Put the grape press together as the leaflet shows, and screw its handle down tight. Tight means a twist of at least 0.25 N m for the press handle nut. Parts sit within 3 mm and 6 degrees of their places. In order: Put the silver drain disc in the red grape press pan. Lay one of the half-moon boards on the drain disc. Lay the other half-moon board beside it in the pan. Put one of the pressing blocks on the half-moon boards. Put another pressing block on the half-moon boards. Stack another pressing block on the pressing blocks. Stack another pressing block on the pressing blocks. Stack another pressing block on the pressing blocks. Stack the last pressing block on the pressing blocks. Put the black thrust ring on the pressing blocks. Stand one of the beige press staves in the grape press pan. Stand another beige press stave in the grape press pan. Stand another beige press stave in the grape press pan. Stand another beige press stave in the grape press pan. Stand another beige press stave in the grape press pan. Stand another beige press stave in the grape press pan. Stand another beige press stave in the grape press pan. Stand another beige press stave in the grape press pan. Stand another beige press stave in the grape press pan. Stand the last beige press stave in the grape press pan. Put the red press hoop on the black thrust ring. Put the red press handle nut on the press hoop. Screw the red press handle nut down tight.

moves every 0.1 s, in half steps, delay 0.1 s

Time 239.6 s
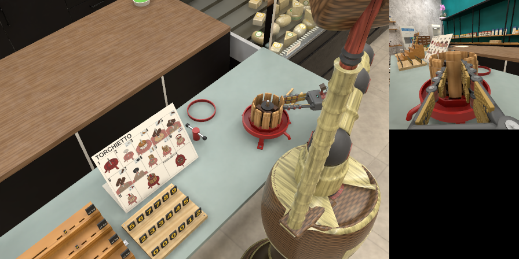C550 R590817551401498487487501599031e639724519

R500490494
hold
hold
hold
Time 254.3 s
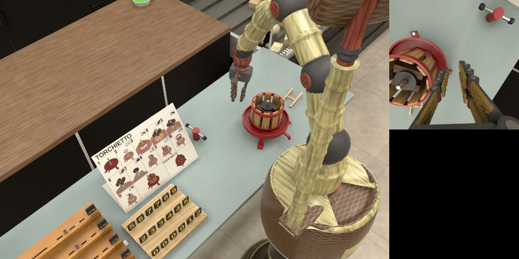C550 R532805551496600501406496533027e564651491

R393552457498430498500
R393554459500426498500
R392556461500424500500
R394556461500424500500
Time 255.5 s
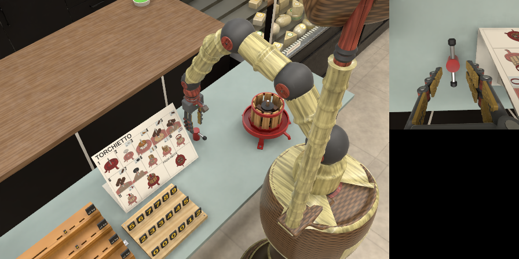C550 R484830535500600499429500430054e528675490

R502498500
hold
hold
hold
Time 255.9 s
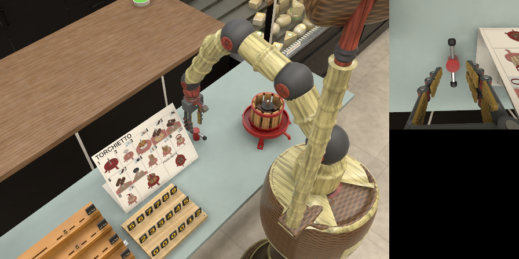C550 R484830535500600499429500430054e528675490

R506494500
R508496503
R506496502
hold
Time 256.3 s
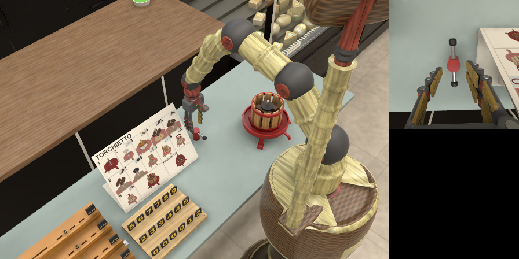C550 R485830535500600499429500430054e528675490

hold
R504514498
R506532498502502500500
R506542498
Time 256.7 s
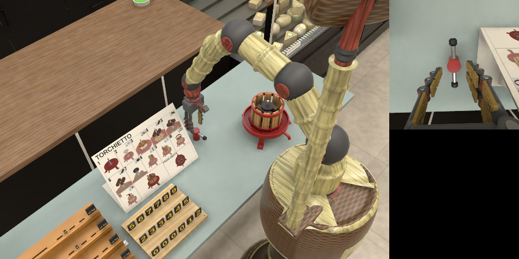C550 R485832535500600499429500430054e528676491

R502536500502500502471
R504528500
R504522500
R504510498
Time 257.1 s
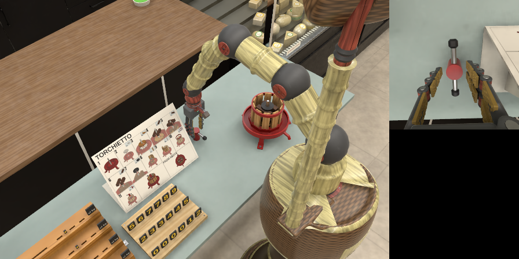C550 R485840535500600500428500430054e526682493

hold
R502496500
hold
hold
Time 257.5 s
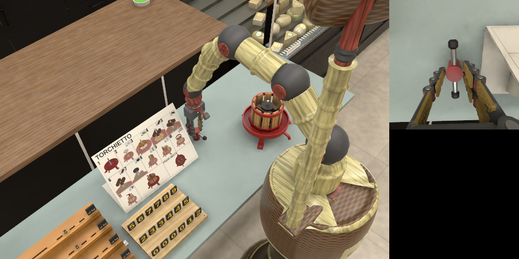C550 R485841535500600500428500430035e526683493

hold
hold
hold
R504470500
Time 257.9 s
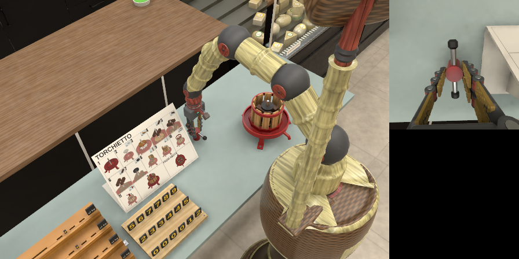C550 R485841535500600500428500430035e526683493

R510442501
R538418509500496500500
R575412513500492500500
R599412519500490500500
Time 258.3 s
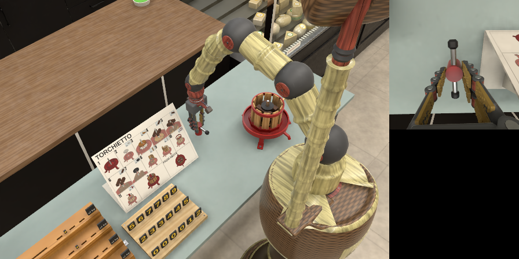C550 R490830536500600501430500429035e530675491

R607418519500490500500
R609422519500492500500
R609422517500494500500
R609420517500494498500
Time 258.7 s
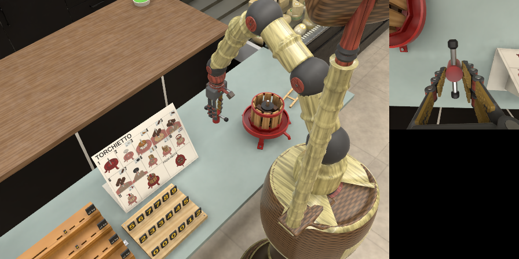C550 R513813540498600501435500424035e546659489

R611420516500496498500
R611422516500496498500
R613426516500496498500
R617432516498494496500
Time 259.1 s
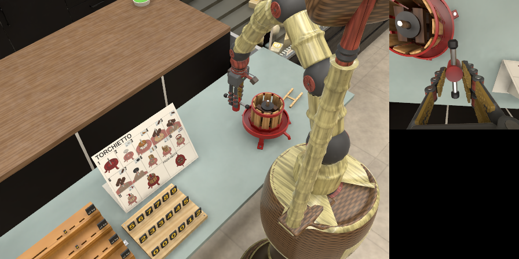C550 R539796543498600501438500422035e567644482

R619440516498494496500
R615462514498494496500
R605482513
R580500507500498498500
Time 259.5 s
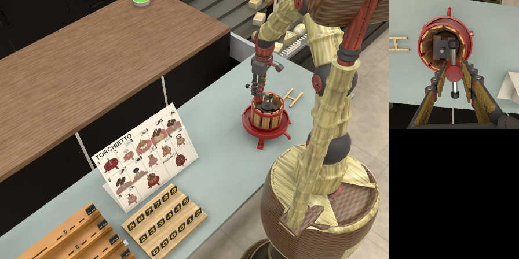C550 R561788546499600500441499420035e578639479

R552508506
R524506500500498498500
hold
hold
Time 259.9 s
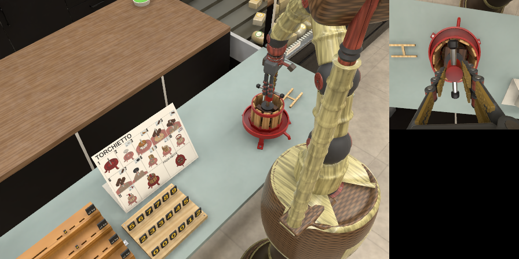C550 R570790547499600500441500419035e583640481

hold
hold
hold
R498494496
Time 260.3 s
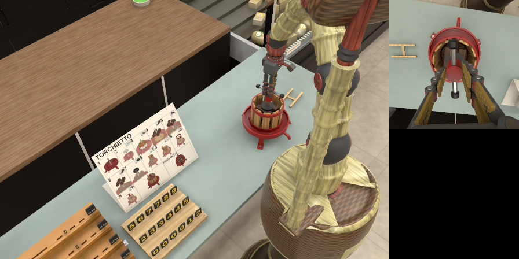C550 R570790547500600500441500419035e583640481

hold
hold
hold
hold
R498506496502500500500
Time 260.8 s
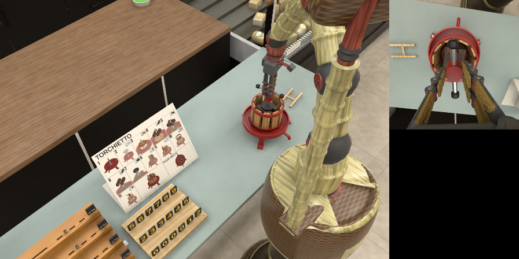C550 R570790547500600500441500419035e583640480

R498518498
R498522496
R498516498
R500508496
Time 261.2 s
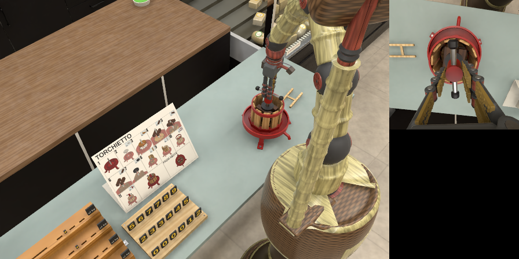C550 R570793547500600500441500419035e582641483

hold
hold
R500498494500544500500
R500498494500590500500
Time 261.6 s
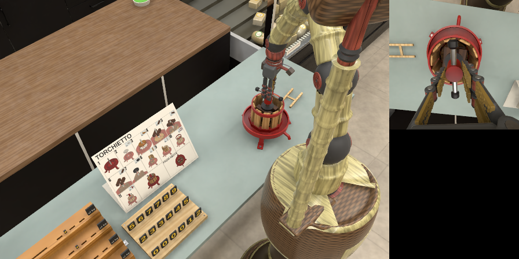C550 R570794547500600501441500419035e582642484

R500498494500608500500
R498498494500608500500
R498498494502608500500
R498498494502608500500
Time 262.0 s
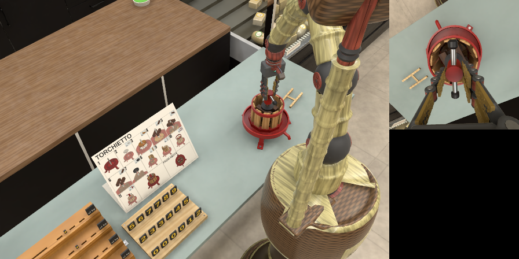C550 R570795547500600501402500478035e582642483

R498498494500608502500
R498498496500606502500
R498498496500606502500
R498498496500600502500
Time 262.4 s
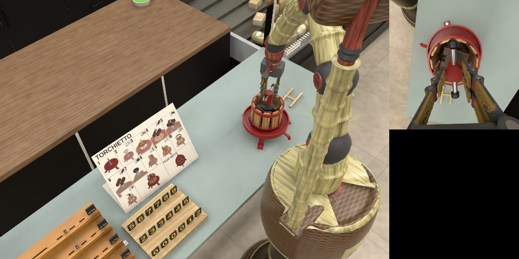C550 R570795547501600501416500555035e581642483

R498498496500564502500
R498498496502524502500
hold
hold
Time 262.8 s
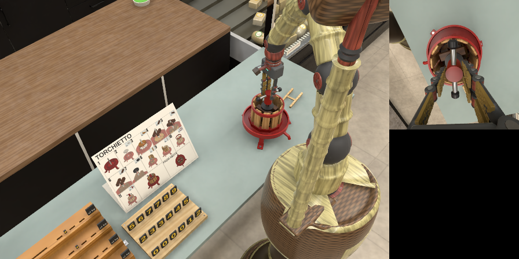C550 R570795547501600500451501587035e581643484

R498500496502500502510
R498500496502500502509
hold
hold
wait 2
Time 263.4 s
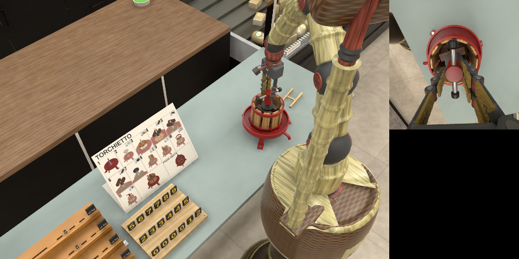C550 R569795547501600500452500588037e581643484

hold
hold
R500492496
R500474496
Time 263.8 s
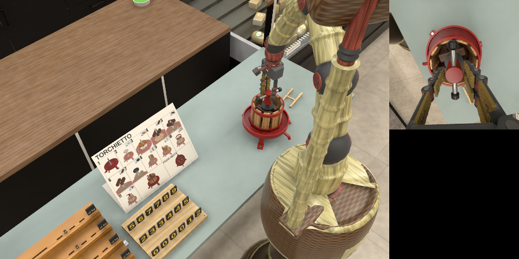C550 R569795547500600501452500588044e582643484

R498456500500500500460
R495456512500500500460
R490470525500500500460
R487486537
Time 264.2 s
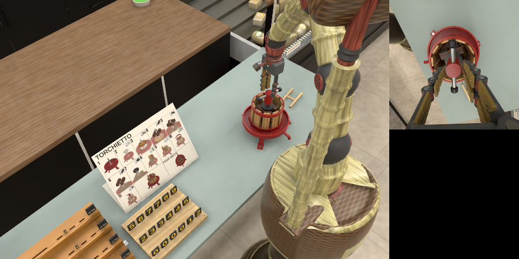C550 R569789548500600501452499588044e582640480

R485502541
R490518529500500500460
R495528516500500502465
R500532504
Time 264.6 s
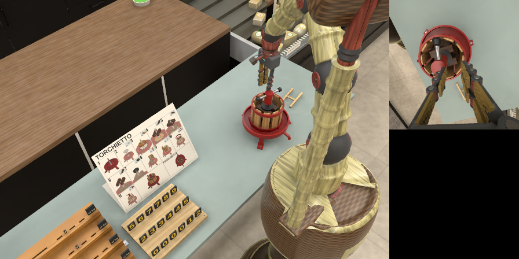C550 R566789556501600500452500587028e581643485

R504542506504498500500
R531544512506490500500
R561542514506480502500
R579540491504476502500
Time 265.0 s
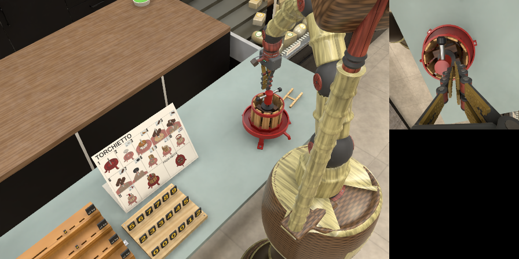C550 R569790554501600499449502586000e581645488

R570514449504474500500
R538488412506474500500
R505486394504476500500
R464494409502476498500
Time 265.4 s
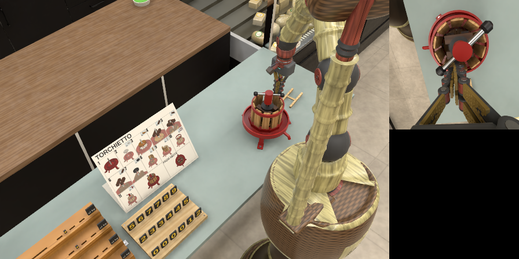C550 R582796549499600500434500575000e588642484

R434500441498474498500
R417504480498474500500
R417502508498476500500
R429500539498476500500
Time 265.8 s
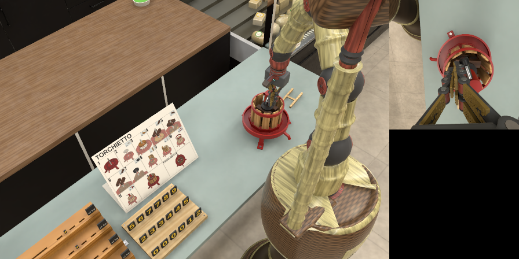C550 R570796535500600501421499562000e582640477

R448498563500476502500
R479496579500476502500
R511496581500476502500
R545498571502476502500
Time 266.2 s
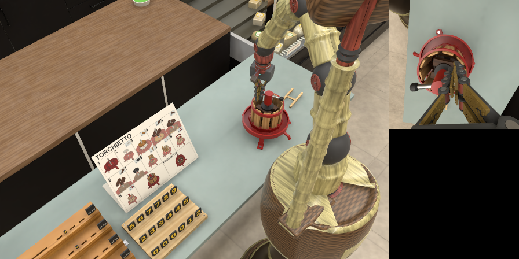C550 R559797547501600500412501547000e576644484

R571500551502476500500
R585498518502474500500
R585498486502474500500
R570498451502476500500
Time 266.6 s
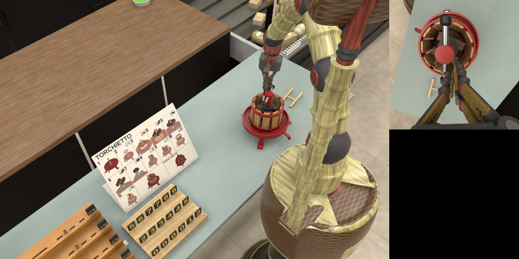C550 R571797558500600500405500530000e583647490

R547498425500476498500
R514498413500476498500
R482500415500476498500
R449500430500476498500
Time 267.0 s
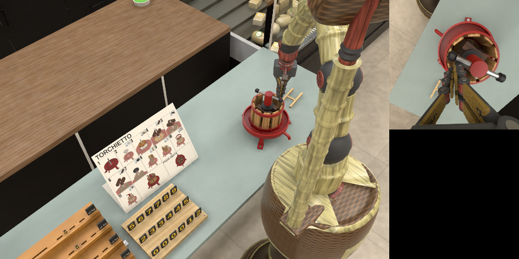C550 R582797545499600501401499512000e588643483

R427500453498474498500
R417500488498474500500
R418500521498476500500
R434498552500476502500
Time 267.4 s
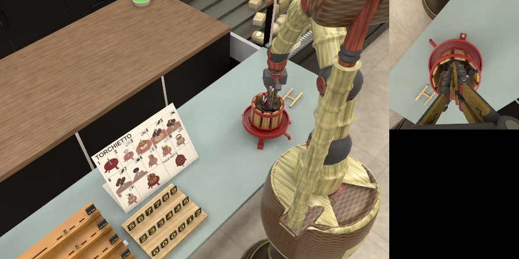C550 R568798536501600501400501493000e581641479

R459498573500476502500
R496498584500476502500
R529498580500476502500
R558498560502476502500
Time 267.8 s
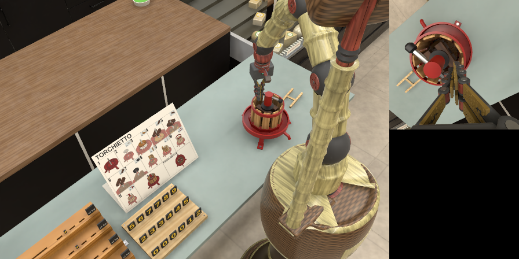C550 R559798550501600500403501476000e576646487

R578496535502476500500
R584498498502476500500
R580498467502476500500
R558498438502476498500
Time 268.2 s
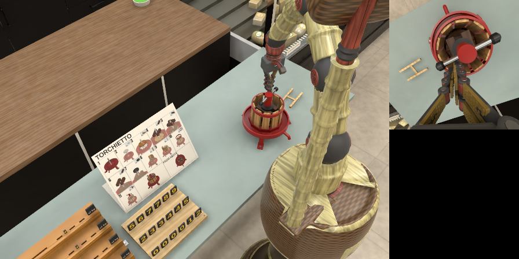C550 R574798559499600500409499459000e584648491

R532498420500474498500
R494500411500474498500
R465500419500476498500
R436500442498476498500
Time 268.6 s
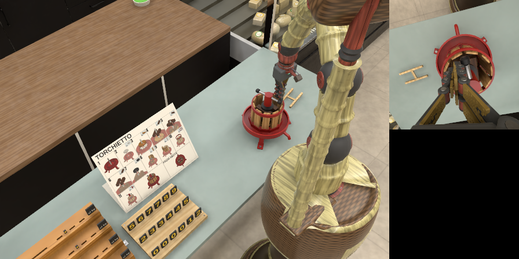C550 R581799544499600501418500442000e587643483

R420500468498476500500
R416498504498476500500
R423498535498476500500
R446498564500476502500
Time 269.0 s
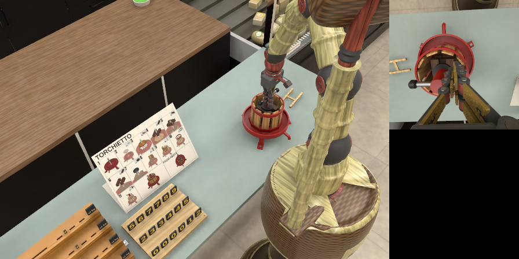C550 R566799537501600500430501429000e579643480

R475500580500476502500
R513498581500474502500
R543496573502474502500
R569498547502476502500
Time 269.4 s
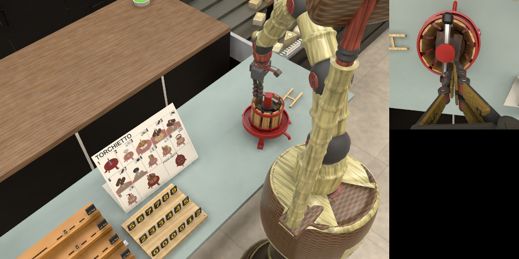C550 R559800553501600499444500417000e576648489

R583498518502476500500
R581498483502476500500
R571498453502476500500
R545498427502476498500
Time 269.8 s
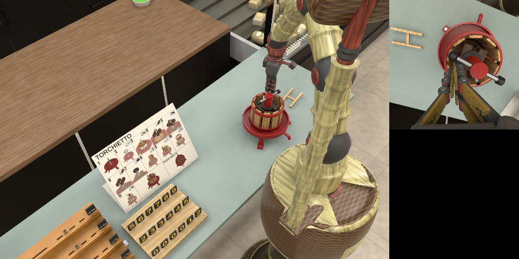C550 R575800558499600500460500408000e585649492

R516498415500476498500
R478498414500476498500
R449500426498476498500
R427500455498474498500
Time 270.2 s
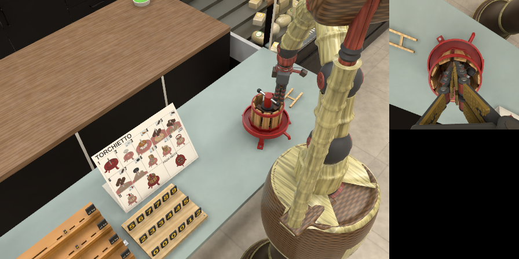C550 R580800542499600501477501403000e586644483

R417500484498474500500
R418500523500476500500
R433498544500478502500
R460498533498486502500
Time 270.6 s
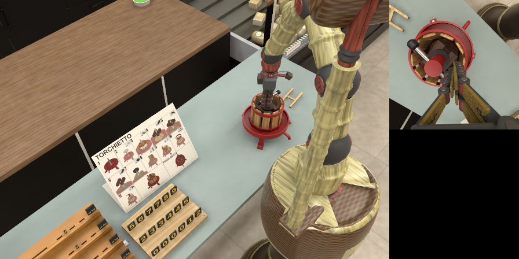C550 R563801539501600501496501400000e578644482

Re486496525
hold
R504494494502500502500
hold
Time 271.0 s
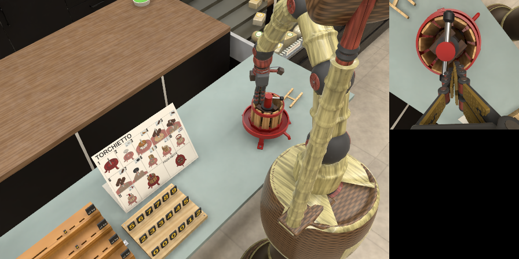C550 R558801543501600500502500400000e575646485

hold
hold
hold
R500498498
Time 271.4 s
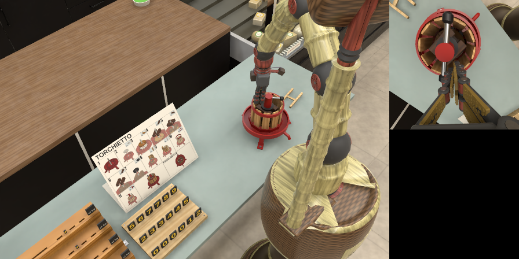C550 R558801543500600500502500400000e575646485

R500498498
hold
hold
R500474496
R504456494500500500540
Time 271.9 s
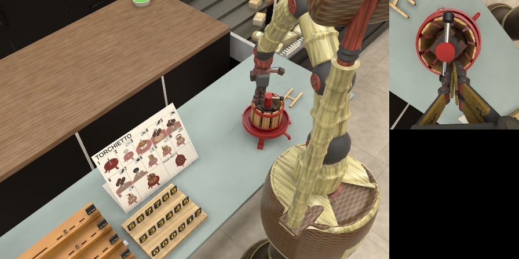C550 R558801543500600500502500400000e575646485

R516454499500496500540
R528466504500492500540
R533480512500490500540
R537490515500490500540
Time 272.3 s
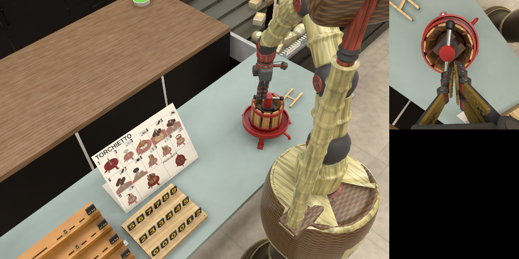C550 R561793544500600500505500400005e578641480

R537498515500490500540
R533504512500490498500
R520518505
R506530498500498500483
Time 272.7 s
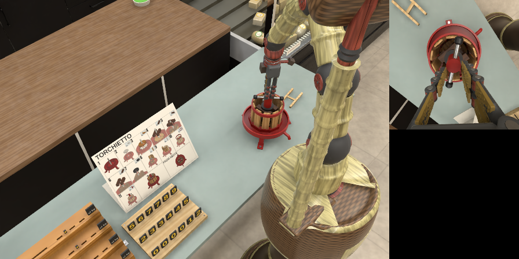C550 R569793547500600500512500401039e582642482

R498534496
R498528498
R500514496
hold
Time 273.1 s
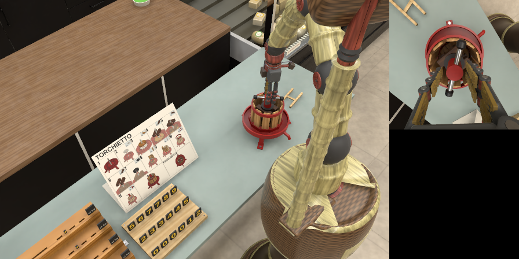C550 R569800547500600500513500401049e581646487

hold
R500496498
Re493494514
hold
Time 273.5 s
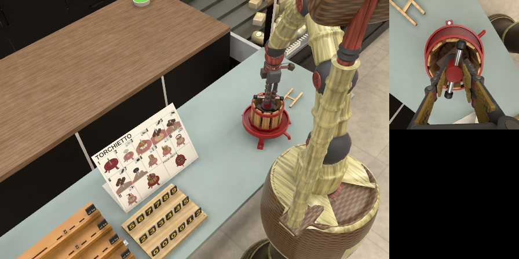C550 R569801547500600500513500401035e581646487

hold
R500496498502532500500
R500496498502562500500
R500496498502576500500
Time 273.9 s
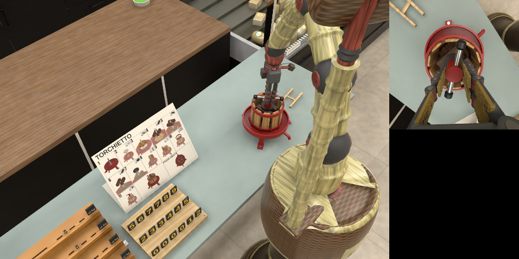C550 R570801547500600500505500400035e581646488

R500496498502576500500
R500496498502576500500
R500496498502576500500
R500496498502576500500
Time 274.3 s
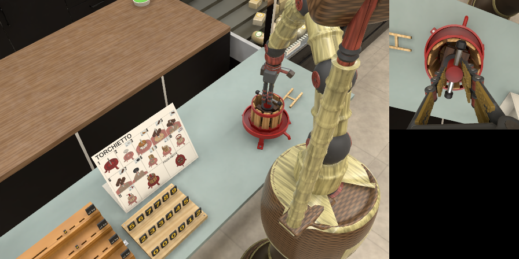C550 R570801547500600500450500413035e581646488

R500496498500570500500
R500496498500546500500
R498496498502520500500
hold
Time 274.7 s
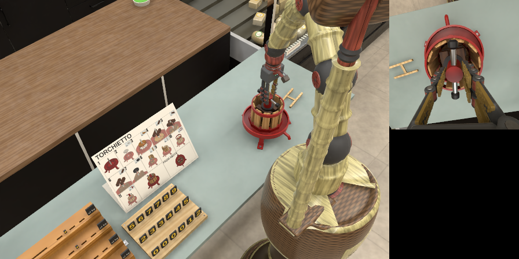C550 R570801547500600500418500443035e581646488

R500496498
R500496498500504500500
hold
R500496498500504500517
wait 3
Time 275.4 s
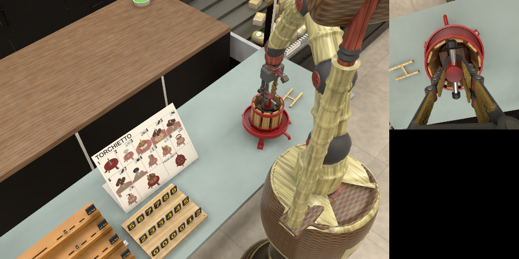C550 R570801547500600500417500445035e581646488

hold
hold
hold
hold
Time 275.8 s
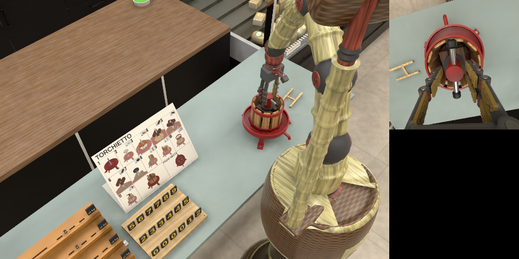C550 R570801548500600500416500446052e581646487

R498482496
R498456496
R501426492
R505402480
